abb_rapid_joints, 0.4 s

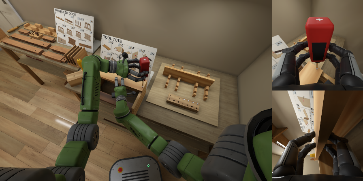R joints -39 -21 53 52 -74 -44 -79, 610 29 931, 99 1 -13, -13 -1 -99, 9, tips 19 -10 145, 18 15 145, -18 14 146, -18 -11 146. L joints -9 5 46 65 104 -109 62, 535 -108 1080, 1 -95 -32, -100 -1 0, 35, tips 19 25 146, 18 -25 145, -18 -25 144, -18 26 146. Torso joints 726. Base. Camera 100 -8 1560, 55 -8 -83, -13 -99 0
T_ROB_R: MoveAbsJ [-38.5,-20.9,53.1,52.0,-73.7,-44.0,-79.3], vmax, fine, tool0;
T_ROB_R: g_MoveTo 8.9;
T_ROB_R: Set_thumb [18.9,-10.2,145.3];
T_ROB_R: Set_index [18.4,14.7,145.3];
T_ROB_R: Set_middle [-18.4,14.3,146.1];
T_ROB_R: Set_ring [-18.4,-10.6,146.0];
T_ROB_L: MoveAbsJ [-8.7,4.6,45.8,64.8,104.2,-109.4,62.1], vmax, fine, tool0;
T_ROB_L: g_MoveTo 34.6;
T_ROB_L: Set_thumb [18.9,25.3,146.4];
T_ROB_L: Set_index [18.4,-25.3,145.1];
T_ROB_L: Set_middle [-18.4,-24.8,144.4];
T_ROB_L: Set_ring [-18.4,25.8,146.3];
Set_torso [725.7];
Set_base [0.0,0.0,0.0];

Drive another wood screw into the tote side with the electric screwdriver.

T_ROB_R: MoveAbsJ [-38.2,-21.1,53.5,51.9,-73.1,-43.5,-79.9], vmax, fine, tool0;
T_ROB_R: g_MoveTo 0.0;
T_ROB_R: Set_thumb [18.9,20.9,125.3];
T_ROB_R: Set_index [18.4,-32.1,108.5];
T_ROB_R: Set_middle [-18.4,-34.7,105.1];
T_ROB_R: Set_ring [-18.4,35.4,111.0];
T_ROB_L: MoveAbsJ [-8.8,5.0,44.9,63.9,104.2,-109.8,61.2], vmax, fine, tool0;
T_ROB_L: g_MoveTo 19.7;
T_ROB_L: Set_thumb [18.2,-13.4,125.5];
T_ROB_L: Set_index [18.4,25.0,115.1];
T_ROB_L: Set_middle [-18.4,23.6,116.1];
T_ROB_L: Set_ring [-18.4,-24.8,113.5];
Set_base [0.0,-0.3,0.0];
